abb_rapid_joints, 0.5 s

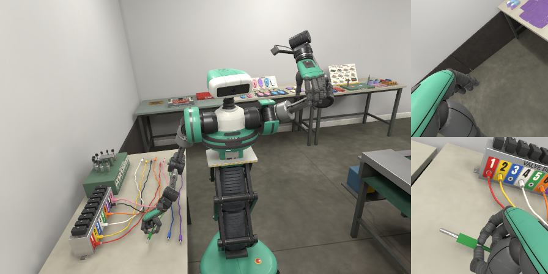R joints -15 21 10 116 -16 -90 105, 356 -457 887, 34 -6 -94, -21 -98 -2, 0, tips 18 37 106, 19 54 108, 7 44 63, -10 43 56, -22 41 51. L joints 128 45 -65 87 88 -115 41, 407 223 1500, 0 0 -100, -100 0 0, 96, tips 15 12 123, 21 -106 124, 4 -106 125, -13 -107 122, -28 -104 102. Torso joints 371. Base. Camera 1262 -183 1766, -91 3 -40, 7 99 -9
T_ROB_R: MoveAbsJ [-14.6,21.1,10.2,115.6,-16.0,-90.5,105.2], vmax, fine, tool0;
T_ROB_R: g_MoveTo 0.0;
T_ROB_R: Set_thumb [17.7,37.2,106.1];
T_ROB_R: Set_index [18.8,54.3,107.9];
T_ROB_R: Set_middle [6.6,44.4,62.8];
T_ROB_R: Set_ring [-10.3,42.6,55.7];
T_ROB_R: Set_little [-21.8,41.1,50.9];
T_ROB_L: MoveAbsJ [127.8,45.4,-64.8,86.8,88.2,-115.0,40.9], vmax, fine, tool0;
T_ROB_L: g_MoveTo 96.0;
T_ROB_L: Set_thumb [15.0,12.0,123.1];
T_ROB_L: Set_index [21.1,-105.7,124.2];
T_ROB_L: Set_middle [4.0,-106.2,125.3];
T_ROB_L: Set_ring [-12.6,-106.9,121.5];
T_ROB_L: Set_little [-28.1,-104.4,102.2];
Set_torso [371.5];
Set_base [0.0,0.0,0.0];

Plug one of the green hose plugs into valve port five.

T_ROB_R: MoveAbsJ [-10.7,19.4,20.7,113.0,-16.5,-100.4,110.6], vmax, fine, tool0;
T_ROB_R: g_MoveTo 0.3;
T_ROB_R: Set_thumb [19.1,51.0,98.4];
T_ROB_R: Set_index [22.0,40.6,99.0];
T_ROB_R: Set_middle [6.6,45.4,62.8];
T_ROB_R: Set_ring [-10.6,42.9,55.6];
T_ROB_R: Set_little [-21.8,42.1,50.9];
Set_base [0.0,0.1,0.0];
